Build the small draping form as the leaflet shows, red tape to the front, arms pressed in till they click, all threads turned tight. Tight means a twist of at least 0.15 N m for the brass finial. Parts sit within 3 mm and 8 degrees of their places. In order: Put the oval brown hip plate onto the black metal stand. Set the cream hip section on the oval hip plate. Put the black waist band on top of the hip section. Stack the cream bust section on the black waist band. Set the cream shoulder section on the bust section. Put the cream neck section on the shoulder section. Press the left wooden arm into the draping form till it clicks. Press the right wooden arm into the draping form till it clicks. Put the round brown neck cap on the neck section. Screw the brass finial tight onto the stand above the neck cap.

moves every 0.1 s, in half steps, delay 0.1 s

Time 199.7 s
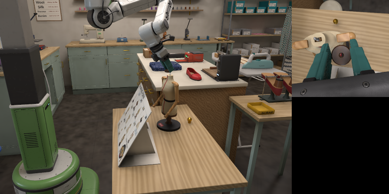C521 R530571543549585521539500408035e520482601

Re500568533
Re498566527
Re496566524
hold
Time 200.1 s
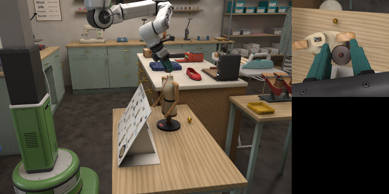C521 R530572543549585521539500408035e520496608

hold
hold
hold
R506502525
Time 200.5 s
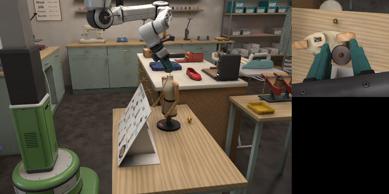C521 R530572543549585521539500408035e520497608

R514504548
R516504563
R516506563
R512508549
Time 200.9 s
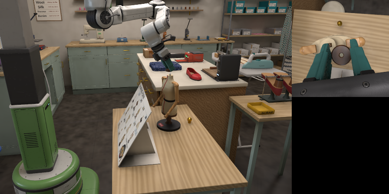C521 R533573555549585521539500408035e511495621

R507510531
R504514514
R500518504
R500512500
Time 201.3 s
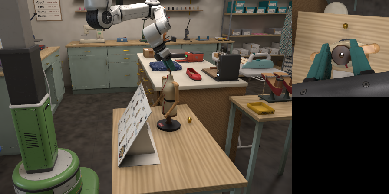C521 R534575559549585520539500408035e508496624

hold
hold
R497508499
R497518499
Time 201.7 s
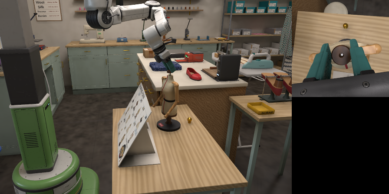C521 R534577559549585521539500408035e508497624

R497520499
R497514499
hold
R497502499500500500517
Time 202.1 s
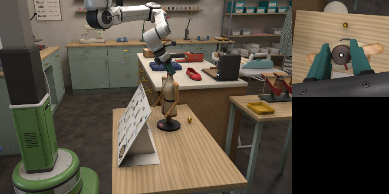C521 R534580559549585521539500408035e509499624

hold
hold
hold
hold
